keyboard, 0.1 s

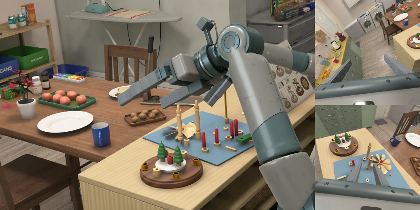R 139 706 1920, -68 71 -19, -26 0 96, 44. L -59 385 1077, -76 52 40, 61 36 70, 128. Base. Camera 876, -3 35 94, 100 9 0

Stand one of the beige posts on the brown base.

R> a5 f7 w1
